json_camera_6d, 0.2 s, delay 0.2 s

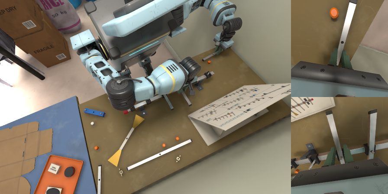R 207 -39 745, 9 42 91, -91 39 -9, 25. L 510 -321 928, 9 41 91, -48 -78 40, 14. Base. Camera 779, -9 -41 -91
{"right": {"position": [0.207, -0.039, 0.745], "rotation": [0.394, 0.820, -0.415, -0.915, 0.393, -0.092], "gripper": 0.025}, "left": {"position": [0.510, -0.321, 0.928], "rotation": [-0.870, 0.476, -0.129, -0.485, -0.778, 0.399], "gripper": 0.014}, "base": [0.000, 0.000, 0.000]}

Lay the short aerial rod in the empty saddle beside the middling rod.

{"right": {"position": [0.144, -0.018, 0.695], "rotation": [0.394, 0.819, -0.417, -0.915, 0.394, -0.091], "gripper": 0.025}, "left": {"position": [0.473, -0.301, 0.861], "rotation": [-0.942, 0.331, -0.058, -0.324, -0.849, 0.417], "gripper": 0.000}, "base": [0.000, 0.000, 0.000]}
